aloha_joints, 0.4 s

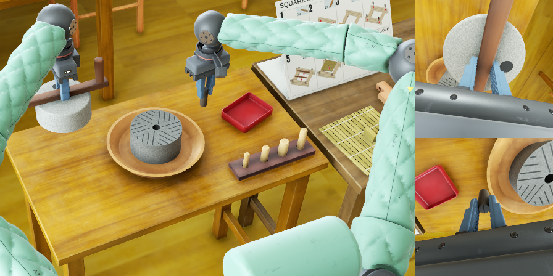R joints -47 133 49 96 117 -80 37, 806 -349 960, 0 1 -100, 0 100 1, 18. L joints 108 18 -92 69 104 -99 -45, 919 11 1029, 0 0 -100, 99 -12 0, 24. Torso joints 450. Camera -312 531 2189, 55 -45 -70, -57 -82 8
[1.882, 0.319, -1.603, 1.206, 1.815, -1.729, -0.786, 0.22, -0.827, 2.323, 0.851, 1.679, 2.040, -1.394, 0.641, 0.16, 0.450]

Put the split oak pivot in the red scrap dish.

[1.890, 0.316, -1.599, 1.197, 1.820, -1.738, -0.789, 0.00, -0.813, 2.206, 0.805, 1.657, 1.981, -1.418, 0.525, 0.00, 0.451]
